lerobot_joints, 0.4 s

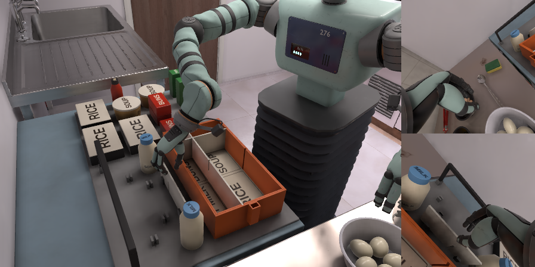R joints 90 26 -82 72 76 -86 110, 619 -18 119, 0 0 -100, 98 -20 0, 19, tips 13 24 105, 18 55 105, 3 55 105. L joints 85 109 -79 121 95 -60 62, 459 403 251, 0 0 -100, -100 -9 0, 19, tips 13 -23 105, 18 -55 105, 3 -56 105. Torso joints 249. Base. Camera 937 476 649, -52 -62 -59, -77 64 0
{"right_j1.pos": 89.6, "right_j2.pos": 26.0, "right_j3.pos": -82.1, "right_j4.pos": 71.8, "right_j5.pos": 76.1, "right_j6.pos": -86.0, "right_j7.pos": 109.9, "right_grip.pos": 24, "right_thumb_x.pos": 12.9, "right_thumb_y.pos": 23.8, "right_thumb_z.pos": 104.6, "right_index_x.pos": 17.8, "right_index_y.pos": 55.5, "right_index_z.pos": 105.0, "right_middle_x.pos": 3.2, "right_middle_y.pos": 55.3, "right_middle_z.pos": 104.9, "left_j1.pos": 84.9, "left_j2.pos": 108.8, "left_j3.pos": -79.2, "left_j4.pos": 120.8, "left_j5.pos": 94.5, "left_j6.pos": -60.2, "left_j7.pos": 62.3, "left_grip.pos": 24, "left_thumb_x.pos": 12.5, "left_thumb_y.pos": -23.4, "left_thumb_z.pos": 104.8, "left_index_x.pos": 17.7, "left_index_y.pos": -55.1, "left_index_z.pos": 105.5, "left_middle_x.pos": 2.9, "left_middle_y.pos": -55.5, "left_middle_z.pos": 104.8, "t1.pos": 249.4, "forward.pos": 0.0, "left.pos": 0.0, "turn_left.pos": 0.0}

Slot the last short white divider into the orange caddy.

{"right_j1.pos": 87.8, "right_j2.pos": 24.7, "right_j3.pos": -82.7, "right_j4.pos": 70.3, "right_j5.pos": 73.7, "right_j6.pos": -84.2, "right_j7.pos": 109.8, "right_grip.pos": 24, "right_thumb_x.pos": 12.9, "right_thumb_y.pos": 23.8, "right_thumb_z.pos": 104.6, "right_index_x.pos": 17.8, "right_index_y.pos": 55.4, "right_index_z.pos": 105.0, "right_middle_x.pos": 3.2, "right_middle_y.pos": 55.4, "right_middle_z.pos": 104.9, "left_j1.pos": 84.9, "left_j2.pos": 108.8, "left_j3.pos": -79.2, "left_j4.pos": 120.8, "left_j5.pos": 94.5, "left_j6.pos": -60.2, "left_j7.pos": 62.3, "left_grip.pos": 24, "left_thumb_x.pos": 12.5, "left_thumb_y.pos": -23.5, "left_thumb_z.pos": 104.8, "left_index_x.pos": 17.7, "left_index_y.pos": -55.1, "left_index_z.pos": 105.5, "left_middle_x.pos": 2.9, "left_middle_y.pos": -55.6, "left_middle_z.pos": 104.8, "t1.pos": 249.4, "forward.pos": 0.0, "left.pos": 0.0, "turn_left.pos": 0.0}
